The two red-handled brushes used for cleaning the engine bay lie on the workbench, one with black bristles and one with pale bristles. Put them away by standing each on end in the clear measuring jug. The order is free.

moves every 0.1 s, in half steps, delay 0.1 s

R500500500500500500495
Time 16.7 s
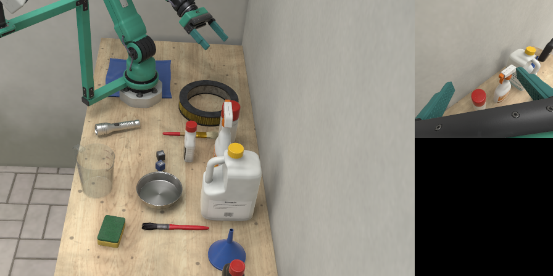C543 R528745628568545442445479419110

R500502500494494510500
R500504500488486524486
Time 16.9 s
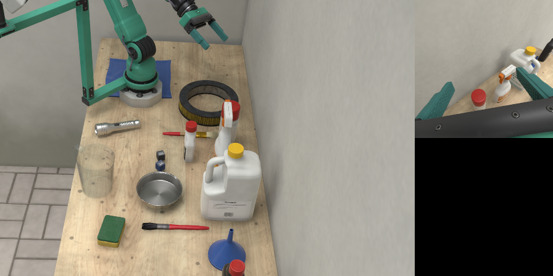C543 R528745628568545442446478419105

R500506500478476540500
R498508502472466554492
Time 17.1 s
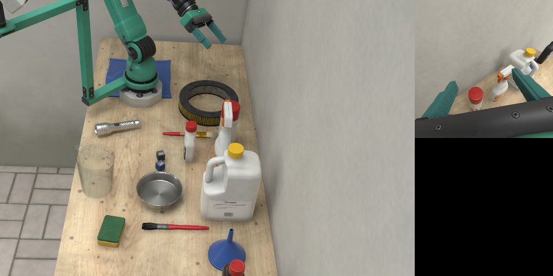C543 R528745628566550444455467417096

R498512502468458562500
R498516502468454564492
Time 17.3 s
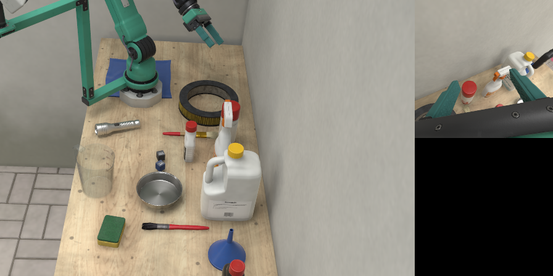C543 R528746629563557447473452417088

R498520500468450562500
R498524500468446560492
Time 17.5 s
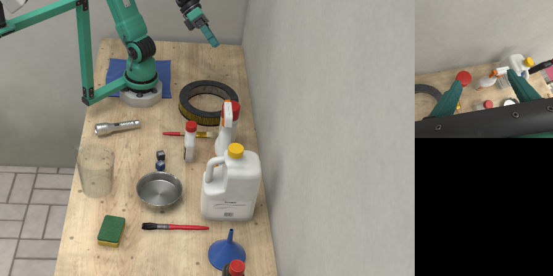C543 R528748629559564451497441420080

R498528500468444558500
R498534502470440556493
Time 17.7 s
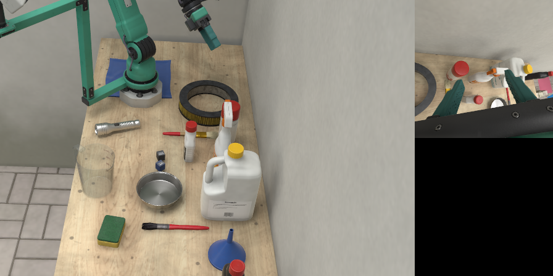C543 R528750629554570454523435427072

R498542502470438554500
R498550502470434552493
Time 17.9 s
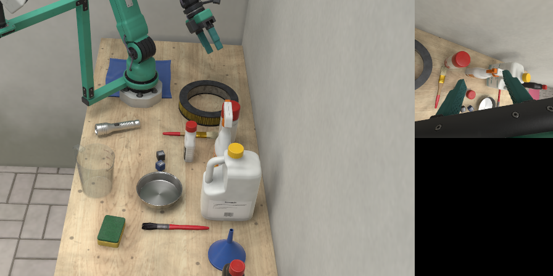C543 R528753629551574457541435437065

R498558500470432550500
R498566500470430548495
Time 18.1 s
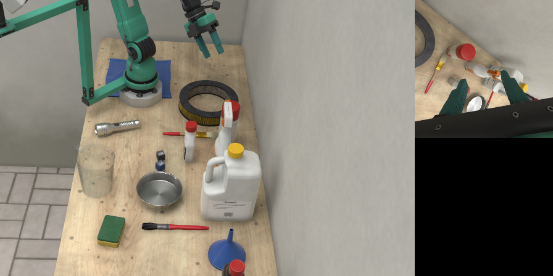C543 R527759629546579461568440459058

R498580500470428544500
R500594498468426542496
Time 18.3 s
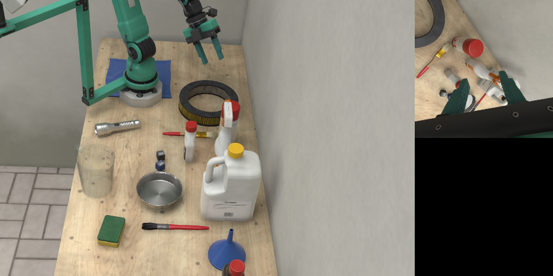C543 R527766629543583463583448481053

R498606498468424540500
R498610498468422538497
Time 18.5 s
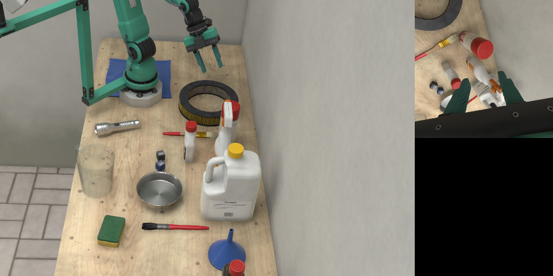C543 R527776629541584465591459507049

R498610498470422538500
R498610498472422538500
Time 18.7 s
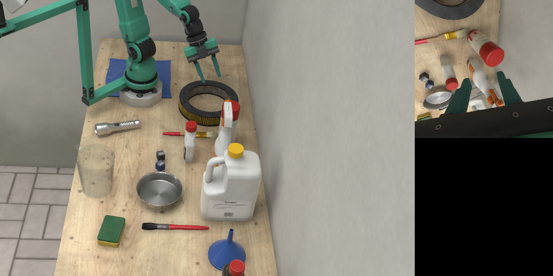C543 R527786628539586467590472533046

R496606498476422538500
R496602498478420540497
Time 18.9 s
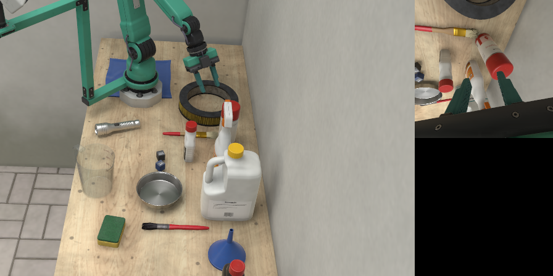C543 R527793628537588468584483551046

R496596498482420540500
R494592498488422540500
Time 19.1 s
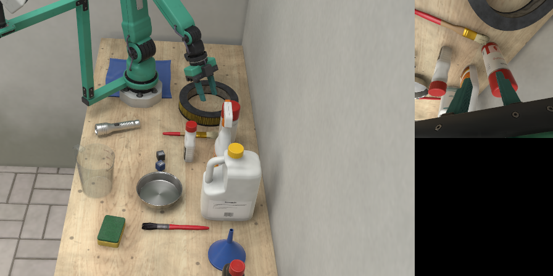C543 R527805628532591473565500576043

R492588500492424538500
R492584500496422538500
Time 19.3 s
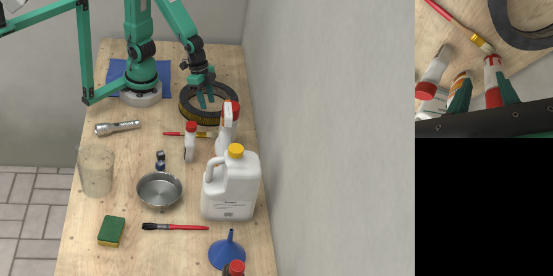C543 R526813628526594477545509589043

R494586498498426534500
R496592496502432530500
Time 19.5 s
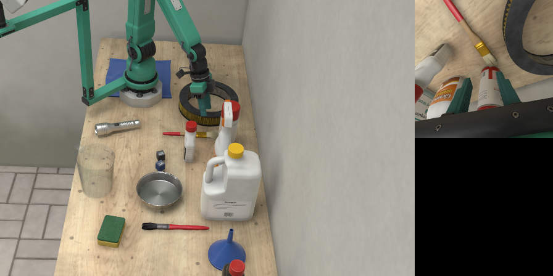C543 R525821628520596482521514597043

R498590496502450520500
R502578496502472510500
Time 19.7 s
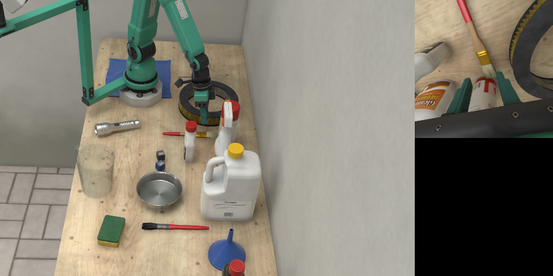C543 R525830628515598486502513599043

R502552498500490504500
R502526498
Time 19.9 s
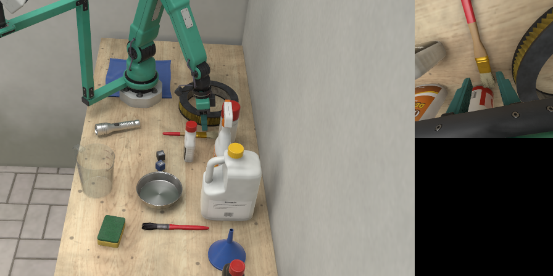C543 R525835627514598487497513599043

R500508500
hold
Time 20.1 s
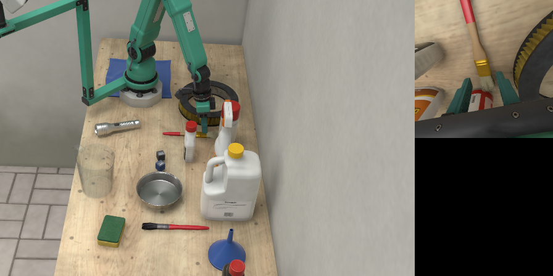C543 R525836627514598487497513599043

hold
R502516498
R504532498
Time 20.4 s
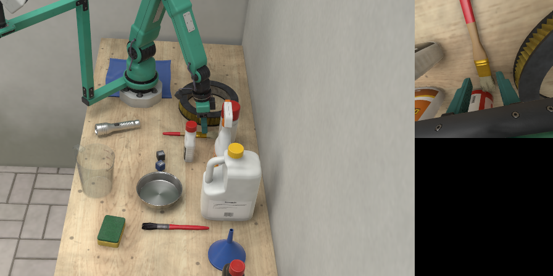C543 R525836627514598487497513599043

R506540498
R504534498
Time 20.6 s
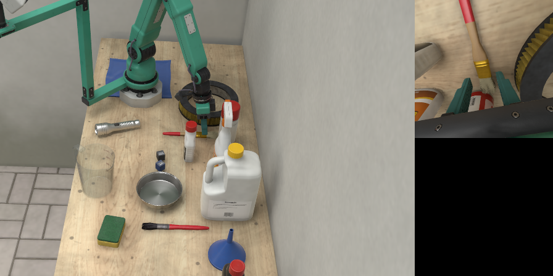C543 R526839627514598487497513599043

R502522498
hold
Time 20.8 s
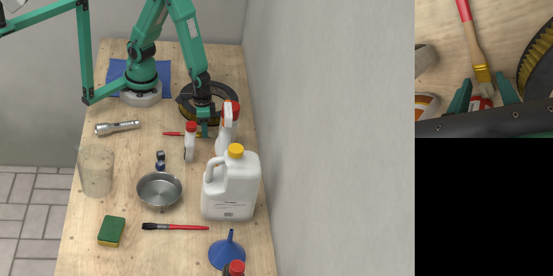C543 R526843627514598487497513599043

hold
hold
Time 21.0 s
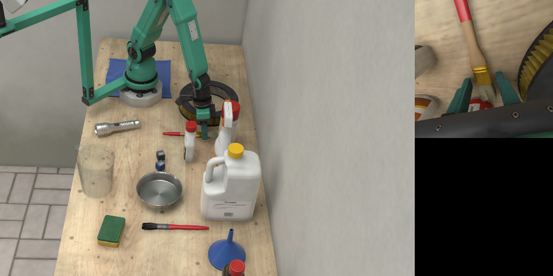C543 R526844627514598487497513599043

R500502500500500500460
R500502500500500500460
R500502500500500500460
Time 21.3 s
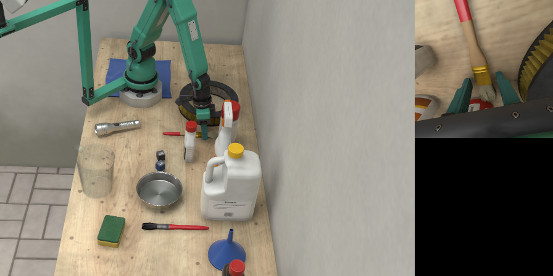C543 R526844627514598487497513599033

R500500500500500500473
hold
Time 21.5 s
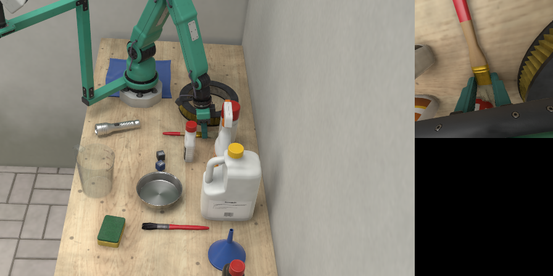C543 R526844627514598487497513599026

hold
R498492502
R494474506
R488454510
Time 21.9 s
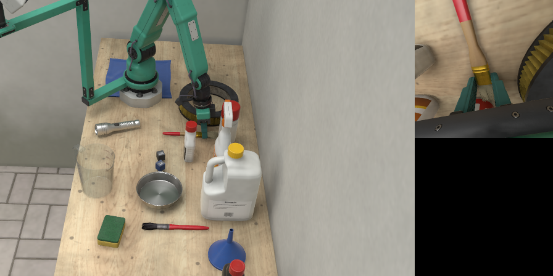C543 R526843627514598487497513599026

R484440514
R484438514
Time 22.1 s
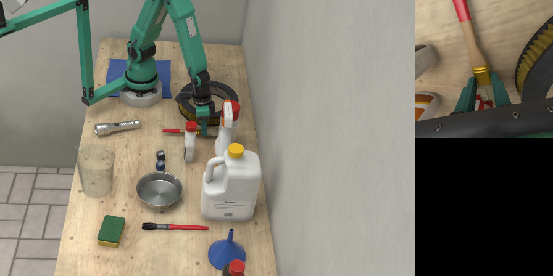C543 R525838628514598487497513599026

R488448512
R492466508
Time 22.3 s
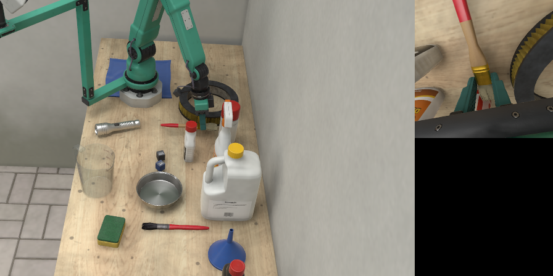C543 R524833629514598487497513599026

R496484504
hold
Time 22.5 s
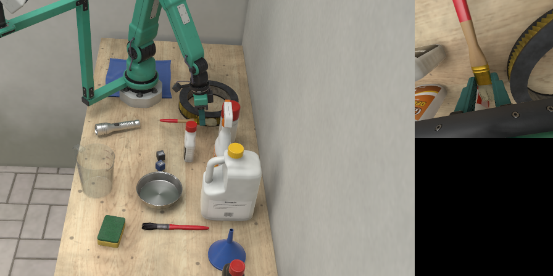C543 R523830630514598487497513599026

hold
hold
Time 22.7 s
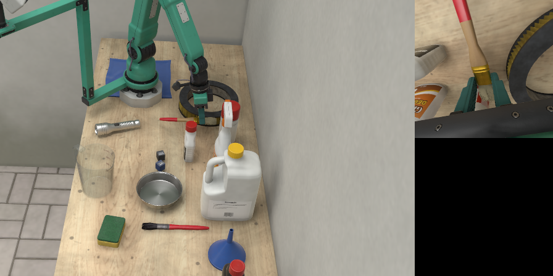C543 R523829630514598487497513599026

R484478492498506498500
R466456482494512494500
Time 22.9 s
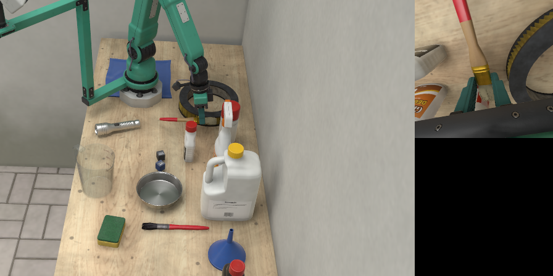C543 R522829630514598487498513599026

R446432470490518490500
R432418462488522490500
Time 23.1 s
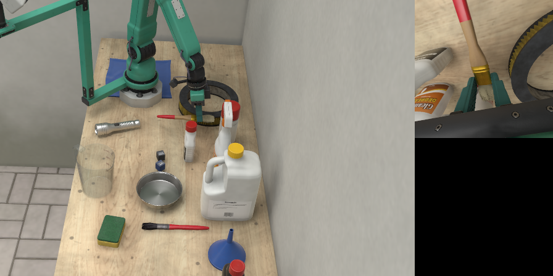C543 R519824628516598485502515599026

R424410456486526490500
R420408454484528490500
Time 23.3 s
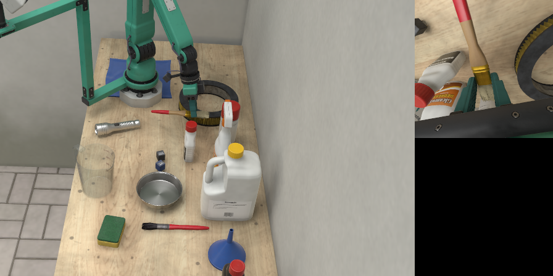C543 R512814624518596478512520597026

R416408452484528492500
R416410450482530492500
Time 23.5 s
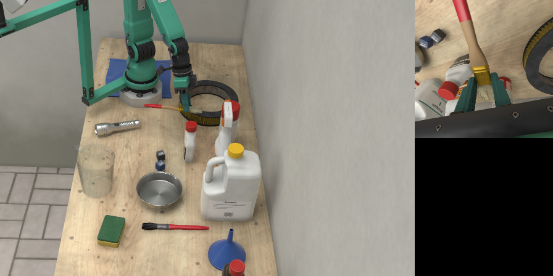C543 R506808621519594473519524595026

R414410447482532492500
R412412445480534494500
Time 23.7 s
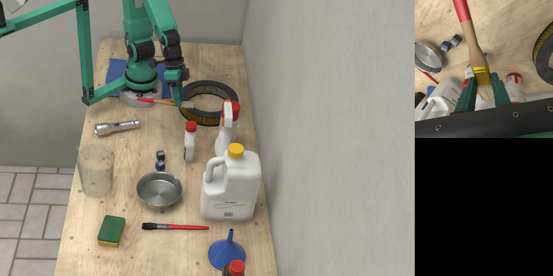C543 R497798616518592464531529590026

R412412441480534494500
R410414437478534494500
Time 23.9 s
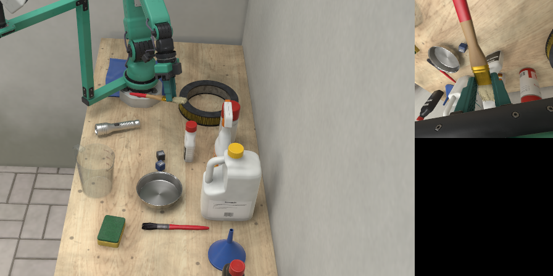C543 R490790611516589457541534585026

R410418433476534496500
R408424427474534496500
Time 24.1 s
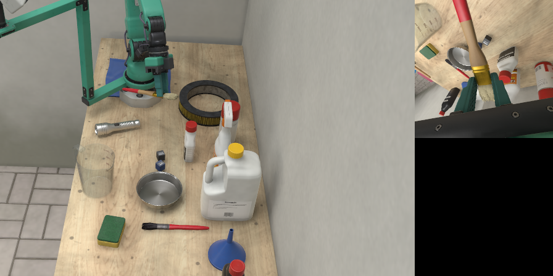C543 R482782606513585449550539577026

R410436417472536494500
R413450405468536492500
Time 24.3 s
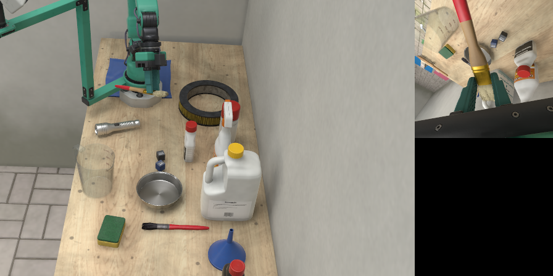C543 R476777601509582443557543570026

R421476392466536490500
R429498384464536486500
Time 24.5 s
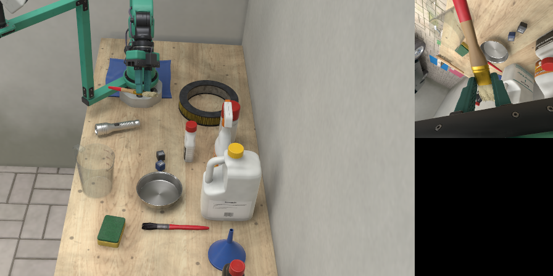C543 R469773592504576435565547559026

R431506382462538478500
R429502384460542472500
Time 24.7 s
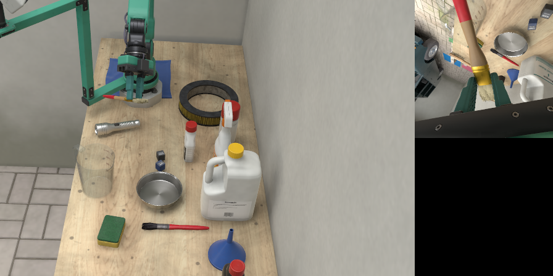C543 R463774581500568427574550546026

R425494386458544466500
R421488390456542462500
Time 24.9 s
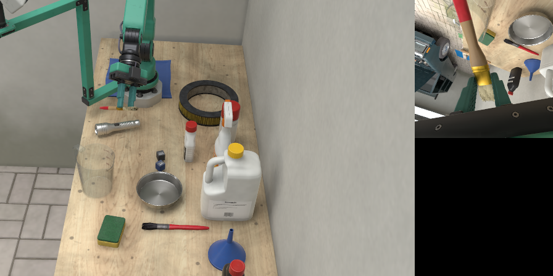C543 R455773569494556417585546525026

R419482394456540458500
R419476398454538456500
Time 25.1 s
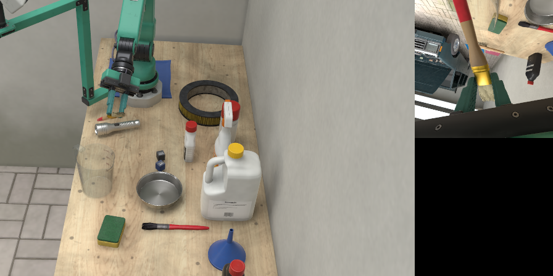C543 R448772559489545411593537508026

R419472402454534454500
R421472410456530454500
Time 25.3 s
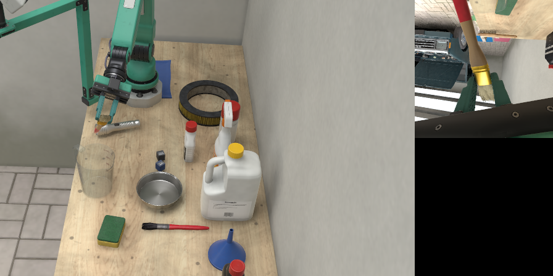C543 R443770552486536408596527496026

R432476426462524462500
R448482444470516470500
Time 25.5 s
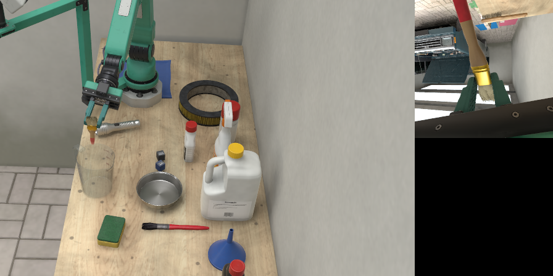C543 R436767544482526405598512484026

R470488468482508482500
R486494486492504492500
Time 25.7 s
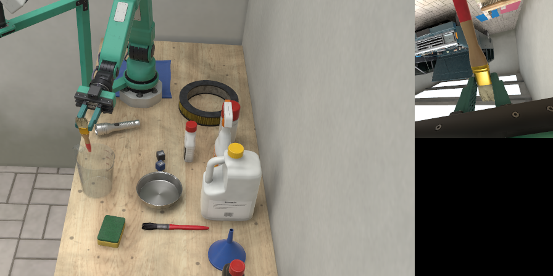C543 R431766539479518404598501479026

R496498496
hold
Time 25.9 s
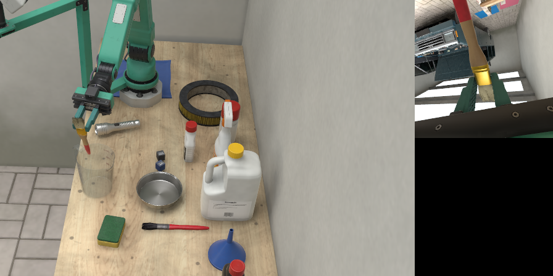C543 R430765539478518404598500478026

hold
R502524508
R504548516
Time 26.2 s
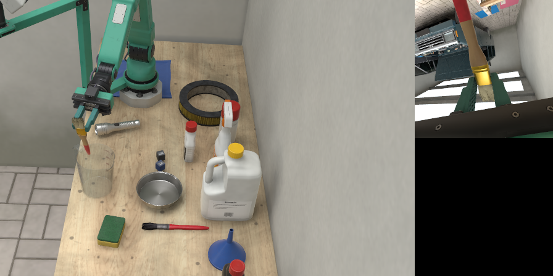C543 R430766539478517404598500478026

R506576524
R506590528
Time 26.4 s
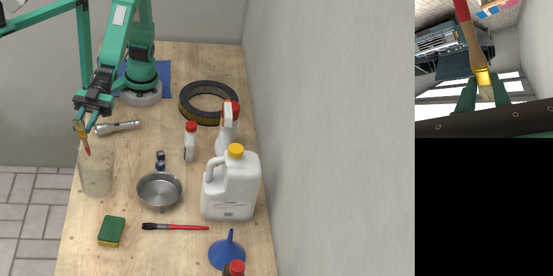C543 R431771541478517404598500478026

R506600530
R506602532
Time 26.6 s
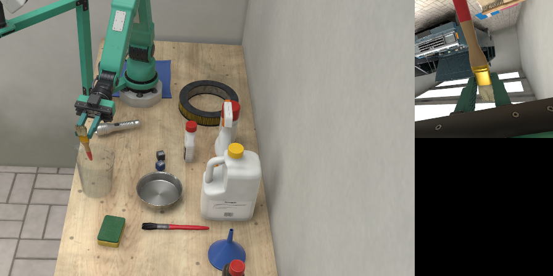C543 R431779543478518404598500478026

R506602532
R506596532
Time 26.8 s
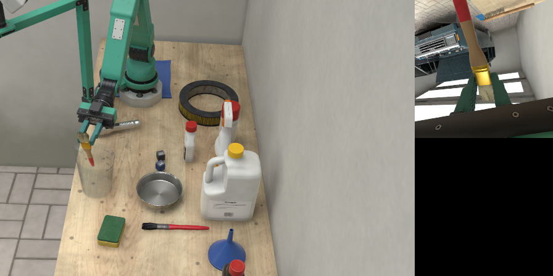C543 R432789546478517404598500478026

R506582526
R504566520
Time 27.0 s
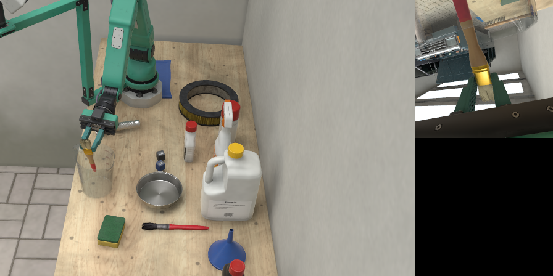C543 R433797549478518404598500478026

R504548516
R502536512
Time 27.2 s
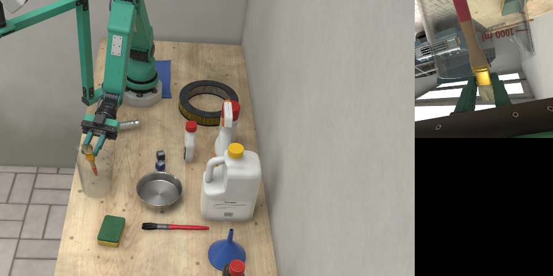C543 R433803551478518404598500478026

R502520506
R500510502500500500514
